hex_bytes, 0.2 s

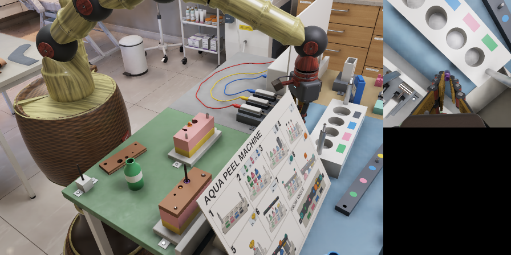R 283 616 793, 0 100 0, 20 0 -98, 12. Base. Camera 1569, -4 60 80, 100 7 0

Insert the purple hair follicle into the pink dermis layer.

6B478669E80A7E876CFFC800800800
